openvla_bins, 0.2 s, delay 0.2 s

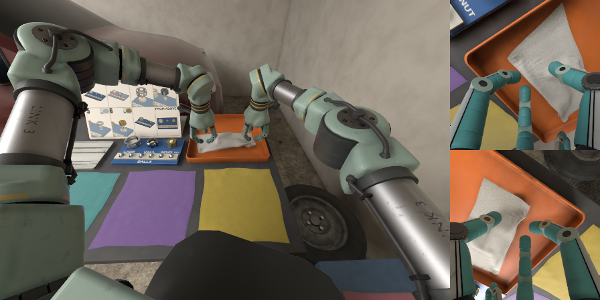R 111 -55 670, -1 61 79, 3 79 -61, 34, tips 0 -45 146, 13 8 146, -13 8 147. L -80 -45 661, -1 61 79, -3 -79 61, 35, tips 0 45 146, 14 -8 146, -13 -8 147. Base. Head 18 42. Camera 483, 0 -74 -67

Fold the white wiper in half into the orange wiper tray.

130 125 116 127 128 127 61 128 128 128 128 128 128 128 128 128 129 123 117 126 128 128 62 128 128 128 128 128 128 128 128 128 128 128 128 128 128
